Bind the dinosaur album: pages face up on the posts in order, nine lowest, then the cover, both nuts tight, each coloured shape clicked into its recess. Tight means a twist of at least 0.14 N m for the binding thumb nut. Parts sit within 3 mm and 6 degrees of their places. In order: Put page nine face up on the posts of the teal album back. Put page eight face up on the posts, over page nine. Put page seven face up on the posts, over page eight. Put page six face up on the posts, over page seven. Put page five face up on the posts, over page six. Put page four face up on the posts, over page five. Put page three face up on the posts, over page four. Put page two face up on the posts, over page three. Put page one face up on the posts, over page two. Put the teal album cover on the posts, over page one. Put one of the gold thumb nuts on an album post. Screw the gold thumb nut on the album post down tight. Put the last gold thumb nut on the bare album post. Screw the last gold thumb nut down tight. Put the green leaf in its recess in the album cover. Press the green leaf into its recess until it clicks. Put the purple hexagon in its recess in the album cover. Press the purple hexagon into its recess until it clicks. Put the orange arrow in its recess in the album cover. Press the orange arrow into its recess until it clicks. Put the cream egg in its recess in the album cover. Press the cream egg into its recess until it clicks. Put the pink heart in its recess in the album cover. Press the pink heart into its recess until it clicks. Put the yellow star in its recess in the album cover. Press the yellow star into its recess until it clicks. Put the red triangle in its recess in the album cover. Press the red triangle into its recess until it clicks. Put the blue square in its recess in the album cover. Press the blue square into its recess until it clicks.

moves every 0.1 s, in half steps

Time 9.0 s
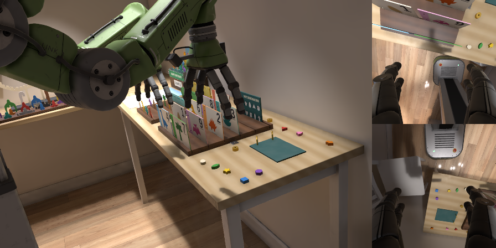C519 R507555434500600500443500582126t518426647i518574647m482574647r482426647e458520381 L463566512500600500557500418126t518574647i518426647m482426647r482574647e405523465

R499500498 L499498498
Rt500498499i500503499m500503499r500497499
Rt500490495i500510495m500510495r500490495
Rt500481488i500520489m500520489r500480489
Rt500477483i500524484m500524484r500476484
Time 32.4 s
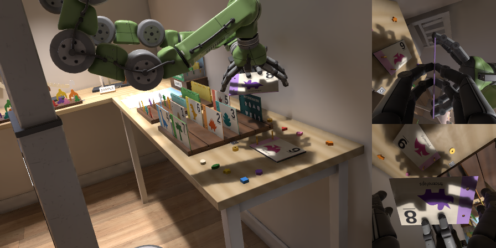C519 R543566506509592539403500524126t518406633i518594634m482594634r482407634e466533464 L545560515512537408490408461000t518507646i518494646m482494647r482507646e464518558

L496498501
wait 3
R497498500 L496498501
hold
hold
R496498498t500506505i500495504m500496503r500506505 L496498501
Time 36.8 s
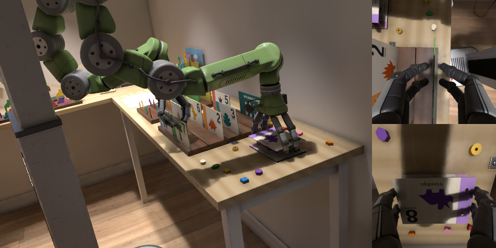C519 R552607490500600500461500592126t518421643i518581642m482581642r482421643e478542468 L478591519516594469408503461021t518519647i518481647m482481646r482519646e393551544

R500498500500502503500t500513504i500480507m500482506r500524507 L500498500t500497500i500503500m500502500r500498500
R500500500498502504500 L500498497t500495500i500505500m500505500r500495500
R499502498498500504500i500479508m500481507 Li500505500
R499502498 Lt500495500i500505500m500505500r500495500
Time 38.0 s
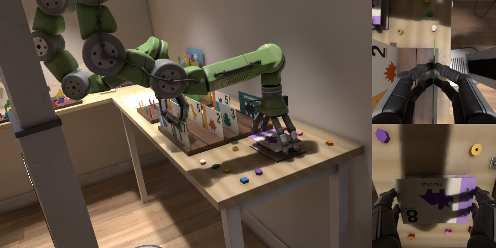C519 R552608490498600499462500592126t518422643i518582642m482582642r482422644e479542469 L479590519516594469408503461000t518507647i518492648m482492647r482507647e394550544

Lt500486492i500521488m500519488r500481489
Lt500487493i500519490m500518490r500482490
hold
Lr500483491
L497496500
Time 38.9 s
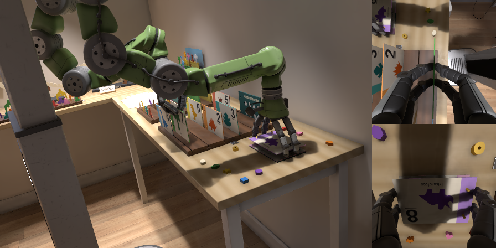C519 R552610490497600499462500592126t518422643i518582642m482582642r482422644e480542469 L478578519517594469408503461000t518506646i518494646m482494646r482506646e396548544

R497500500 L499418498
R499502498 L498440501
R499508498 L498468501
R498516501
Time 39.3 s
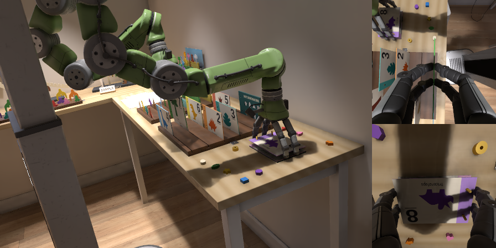C519 R552611490497600499462500592126t518422643i518582642m482582642r482422644e480543469 L479568519516594470408503461000t518506646i518493646m482494646r482506646e399542544

R498512501
hold
hold
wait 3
L499500498
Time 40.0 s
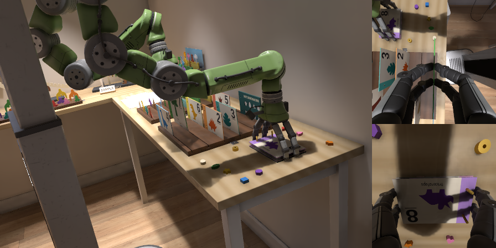C519 R552613490498600499462500592126t518422643i518582642m482582642r482422644e480543469 L479568519516594469408503461000t518506646i518493646m482494646r482506646e399542544

hold
hold
Rt500513505i500477508r500522507
hold
Rt500510504i500483507m500486506r500516506 L498498501
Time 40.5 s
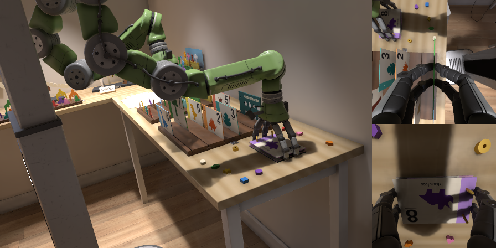C519 R552613490498600499462500592126t518422644i518582642m482582642r482421644e480543469 L479568519516594469408503461000t518506646i518493646m482494646r482506646e399542544

Rt500503501i500494502m500495502r500506502 L498490501498500501500
R497496500t500500499i500501500m500501500r500499500 L498482501497498502500
R497498500t500499499i500501499m500501499r500499499 L497478500495496504500
Rt500498499i500502499m500502499r500499499e500498500 L499478498495496504500e512492498
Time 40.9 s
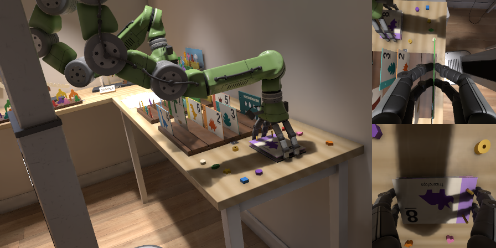C519 R552613490498600499462500592126t518420642i518584641m482584641r482419643e480543469 L479564519515593467409500459000t518506646i518494646m482494646r482506646e400540544

Rt500498498i500502498m500502498r500498498 L499478498497496502500
R500492500t500493495i500505495m500506495r500494495 L501480502495496504500
R498472501t500488491i500511492m500511492r500487491 L510484503493494508500
R497448500502498499500t500489493i500509495m500509495r500488493 L521486504489490512500
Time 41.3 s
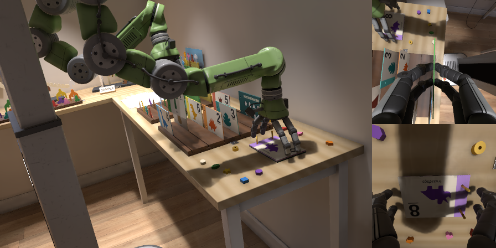C519 R552609490498600499461500592126t518411636i518591635m482591635r482412637e480542469 L481561519512593464411494455000t518506646i518494646m482494646r482506646e403537544

R500420497503492498500i500506497m500505497 L537484504481484515500
R505400496506484495500t500497498 L552484504477480519500
R511388494513468490500 L576496508469474525500
R514388492516454488500 L596510511464468532500e601482521
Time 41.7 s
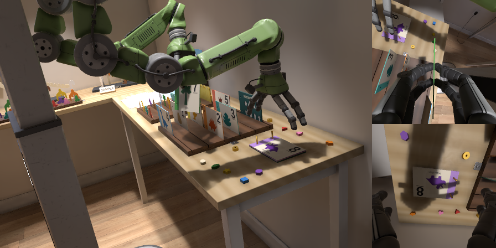C519 R554587489504600506446497584126t518406633i518594634m482594634r482406634e478538467 L494559520504585447422469445000t518506646i518493646m482494646r482506646e416531546

R518390491519448485500 L607516512462464533500e608490529
R518392493520446484500 L610516512461464531500
R503398500520446484500 L608518514461464531500
R483408514518448483500 L607516512461462531500
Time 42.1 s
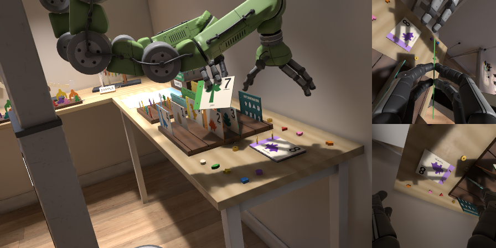C519 R557565489510597524417495556126t518406633i518594634m482594634r482406634e478530464 L518562522500567425449436443000t518506646i518493646m482494646r482506646e439527552

R452430536518450483500 L606516510461462531500
R430454553517454486500 L603516507461464531500
R433492561514464489500 L596504495465464530500
R452524556511476494500 L584490477470468527500
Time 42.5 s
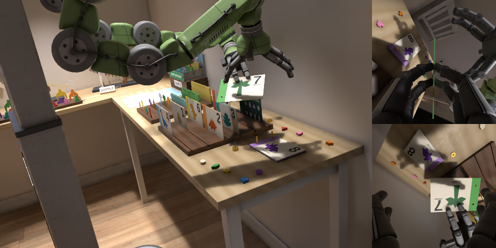C519 R544559501511592537404500528126t518406633i518594634m482594634r482406634e469530463 L539563522507544410481412456000t518506646i518493646m482494646r482506646e460518560

R476540540506488498500 L554482462480478516500
R494540525 L526478459491488507500
R497526512 L508486471497494502500e497508487
R495506504500500500500 Le496508495
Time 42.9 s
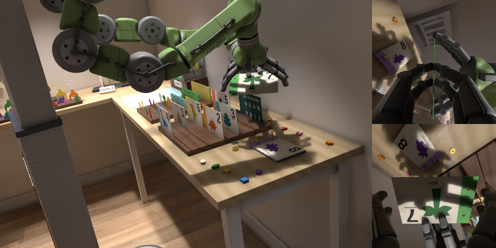C519 R543566505510592539403500525126t518406633i518594634m482594634r482406634e466534464 L546560515511538408490408461000t518506646i518494646m482494646r482506646e465515558

L494498499
hold
hold
hold
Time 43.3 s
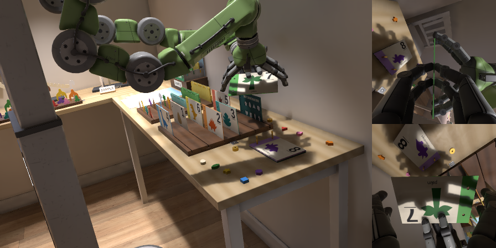C519 R543565506510592539403500525126t518406633i518594634m482594634r482406634e466534464 L545560515512538408490408461000t518506646i518494646m482494646r482506646e465516558

R496500498t500501502i500498501m500497502r500502501 L497498500
R495502497501502502500t500507506i500493505m500492506r500507505
R493500498t500511509i500489507m500488508r500511507
Rt500513509i500490507m500489507r500510507
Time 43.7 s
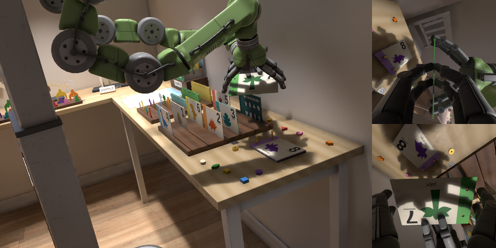C519 R542566505509592539403499526126t518414640i518587639m482586640r482413639e466535464 L545560515512538408490408461000t518506646i518494646m482494646r482506646e465516558

Rt500512508i500489507m500488508r500511507
Rt500511506i500487507m500488506r500513507
R497500500t500497498i500487505m500501499r500513505
Rt500503500i500493503m500492503r500506502
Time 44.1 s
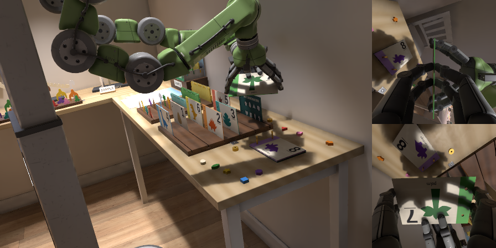C519 R542566505509592539403499526126t518418643i518581643m482583642r482419643e466535464 L545560515512538408490408461000t518506646i518494646m482493646r482506646e465516558

Rt500508503i500486505m500484506r500513505 Lt500490495i500514493m500514493r500488494
Rt500514505i500481507m500478508r500519507 L497498500t500497498i500505498m500505498r500496498
R498502501r500520507 L496500501t500501500i500499500m500499500r500501500
Ri500482506 L496500501t500501500i500499500m500499500r500501500
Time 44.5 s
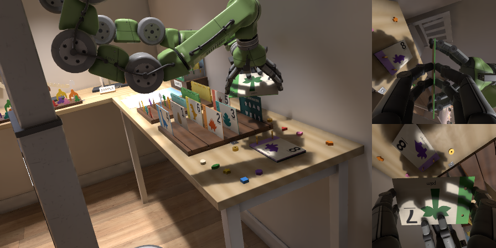C519 R542566505509592539403499526126t518420643i518580643m482580643r482419643e466535464 L545560515512538408490408461000t518508646i518492646m482492646r482507646e465516558

R496502498 L495498504t500501500i500498500m500499500r500502500
R493508485 L495490522t500502500i500498500m500498500r500502500
R492516471497504500500 L488482546502500499500t500506500i500494500m500495500r500506500e495498522
R495524468495512504500 L471482569509508493500t500510500i500491500m500489499r500510500e485502530
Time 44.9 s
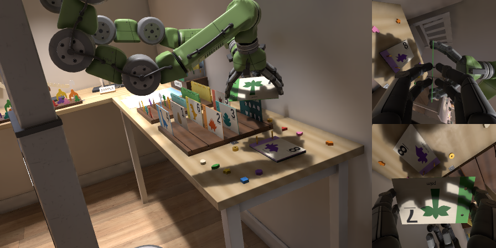C519 R542569501510592538404499528126t518420643i518580643m482580643r482420643e464536463 L544558522512539409489409460007t518511646i518488647m482488646r482511646e464516560

R499528473492520506500 L451490583518518483500m500491500e478504530
R505532481489528509500 L436502580528526475500i500494500m500494500
R512536486487536510500 L424516568535532470500t500502500
R516538488486538511500 L421522561539536469500
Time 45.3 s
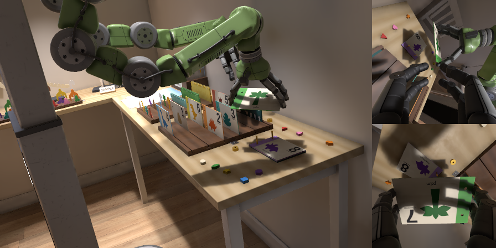C519 R543576497510595530411495546126t518420643i518580643m482580643r482420643e464537463 L532559536505554416468421448021t518518646i518482647m482481646r482518646e456519564

R516538488484540512500 L421522561539538469500
R517536489484540512500 L421522561539538469500
R517538489485540510500 L419524562539538469500
R517538489485538510500t500513505i500483506 L419524562539538469500
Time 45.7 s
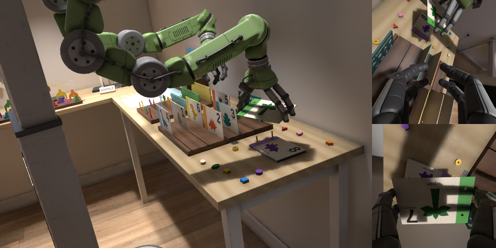C519 R548586494508599515432495573126t518420643i518580643m482580643r482420643e469538465 L514566552501578437434453441022t518519646i518481647m482481646r482518646e443524563

R515538490486538511500 L418524561538538467500
R515536490486538511500 L419524559538538467500
R515538490486538511500 L421528558538536470500
R512542493491528507500 L430542551534530475500e427528476
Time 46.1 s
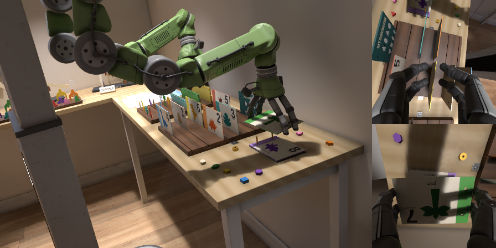C519 R552594491501600503455498589126t519420643i518580643m482580643r482420643e476539468 L498572565508591459413487453022t518519646i518481647m482481646r482518646e427533559

R506546495493518503500 L443558541528524480500
R502544496496510501500 L466566525516516488500
R502540499498506501500 L485568510506508495500
R502534499 L497558502
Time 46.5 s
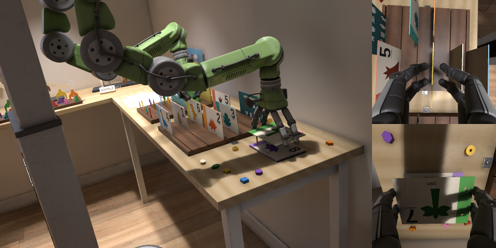C519 R552603491500600500461500592126t518420643i518580643m482580643r482420643e479540469 L492584569512594467408498460022t518519646i518481647m482481646r482518646e417540555

R500530500 L499548498
R497516500499500498500 L499526498
hold
hold
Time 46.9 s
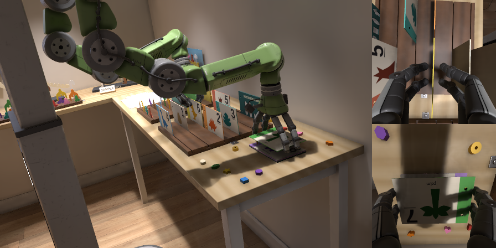C519 R552607491500600500461500592126t518420643i518580643m482580643r482420643e478541469 L492591569512594467408498460022t518519646i518481647m482481646r482518646e417543555

Rt500514505i500484506m500481507
Lt500498500i500503500m500502500r500499500
R500498500500500503500t500516505i500483506m500479507r500521507 L501500502t500496500i500505500m500504500r500496500
R498498501499502506500 L501500502500500503500t500496500
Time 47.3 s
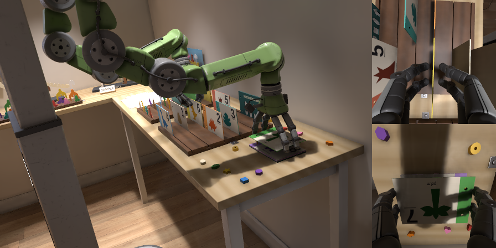C519 R552607491498600500461500592126t519421643i518581643m482581643r482420643e479541469 L492591570511594467408498460016t518516646i518484647m482483646r482516646e417543555

R497500500499502506500 L501498502t500496500i500505500m500504500
R499502498 Lt500496500i500505500m500504500r500496500
Lt500496500i500505500m500504500
R497500502 Lt500496500i500505500m500504500r500496500
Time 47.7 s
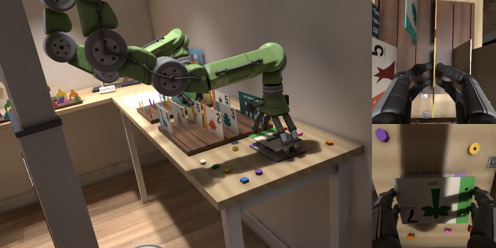C519 R552607491496600499462499592126t519421643i518581643m482581643r482420643e480541469 L492590570510594467408496461007t518512646i518488647m482487646r482513646e418542555

R496500501 Lt500496500i500505500m500504500r500496500
Lt500496500i500505500m500504500
R496502498 Lt500496500i500505500m500504500r500496500
R498502497 Lt500501500i500501499m500505500r500496500
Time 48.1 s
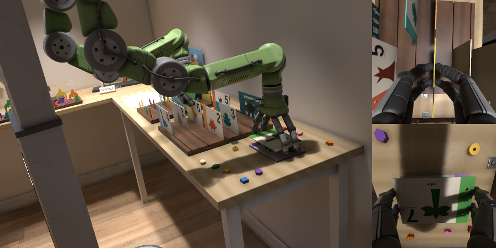C519 R552608491496600499462499593126t519421643i518581642m482581643r482420643e480541469 L492590570510594467408497461000t518508647i518493647m482492646r482509646e418542555

R499502498 Lt500501500i500500499
R500502500 Lt500498500i500504499m500501500r500499500
R498502501 Lt500492497i500511496m500508496r500492496
R498500501 Lt500487495i500518492m500515492r500485493
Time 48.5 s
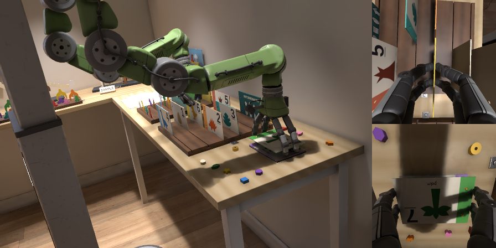C519 R552609491496600499462499593126t519421643i518581642m482581643r482420643e480541469 L492590570510594467408497460000t518508647i518494647m482493646r482508646e418542555

Lt500486493i500521489m500519490r500481490
Lt500486493m500518490
L497496500
R499504498 L497476500
R499508498 L500452500i500521489r500483491
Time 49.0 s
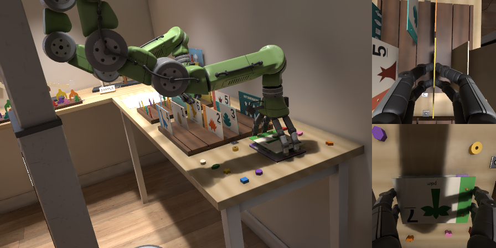C519 R552609491496600499462499592126t519421643i518581642m482581643r482420643e480541469 L492587570511594467408497460000t518507646i518494647m482494646r482507646e418541555

R497506500i500481506m500478507r500519506 L497426500
L497410500
R497500500 L497418500
R498502497 L497440500
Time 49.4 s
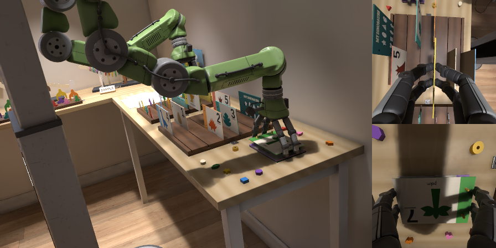C519 R552610491496600499462499593126t519421643i518581642m482581642r482420643e480541469 L492571570511594468408497460000t518507646i518494647m482494646r482507646e419533556

R499510498 L497468500
R498516501 L499488498
R498512501
hold
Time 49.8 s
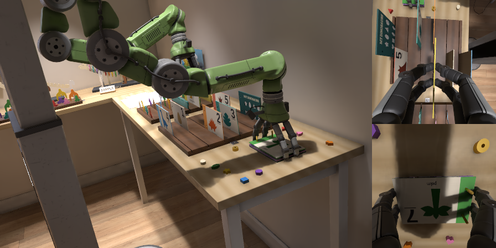C519 R552613491496600499462499593126t519421643i518581642m482581642r482420643e481542469 L492568570511594467408497460000t518507646i518494647m482494646r482507646e420530556

hold
Li500521488m500517491
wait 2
R498496501t500508503i500491504m500489505r500509504 L502486496498498501500
Rt500499500i500500501m500500501r500500501 L508472491494494505500
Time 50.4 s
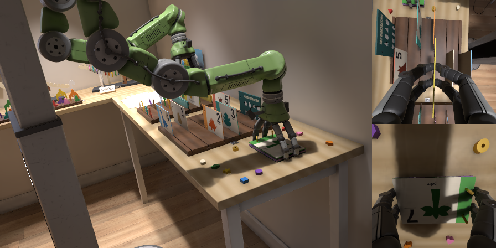C519 R552613490497600499462499593126t519421643i518581642m482581642r482420643e480542469 L492568570510594467408496460000t518507646i518495646m482494646r482507646e420529556

Rt500499499i500501499m500501499r500499499 L516470482489490509500
R499500498t500498499i500501499m500501499r500499499 L523476477484486512500
Rt500498498i500501498m500501498r500498498 L531484468480482516500
R500494500t500498498i500503498m500502498r500498498 L540490460477478519500
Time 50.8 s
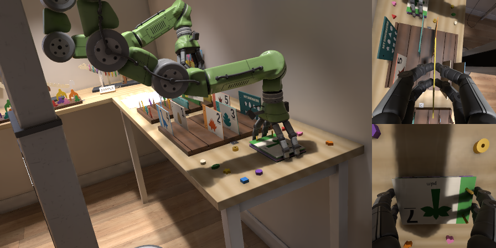C519 R552613491497600499462499593126t519418642i518583641m482583641r482418641e481542469 L498562564505590457414483452000t518507646i518495646m482494646r482507646e426522558

R498470501t500491493i500509493m500509493r500490493 L545494457475476523500
R497444500502498499500t500489492i500511493m500511493r500489493 L548494457473476521500t500486493m500516492r500484492
R493416503505488496500 L552492456473476521500
R486396508509476493500t500495497r500495497 L558494457475476520500
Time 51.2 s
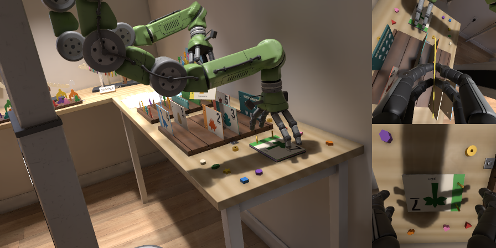C519 R552602491498600501459498591126t519408634i518593634m482593635r482408635e479540469 L509561554499581441428459444000t518507646i518495646m482494646r482507646e438515561

R481396515514462489500 L563494457477476519500
R477408519518450483500 L568494456477476519500e563496511
R475412523521444481500e464484487 L584494451473474521500e576504511
R476416522520444484500e473476488 L597496445470470524500e586494511
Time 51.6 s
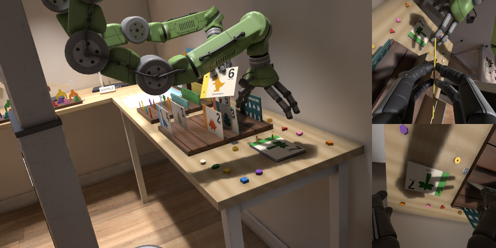C519 R548581495508599514431495572126t519406633i518594634m482594634r482406634e470537466 L524560544498568427447438443000t518507646i518495646m482494646r482507646e452513564

R479424519519450485500 L594494448472472520500
R482436517516458488500 L581498454475476517500
R482442517514462489500 L569498455478476517500
R483446521516458488500 L549502433475472520500
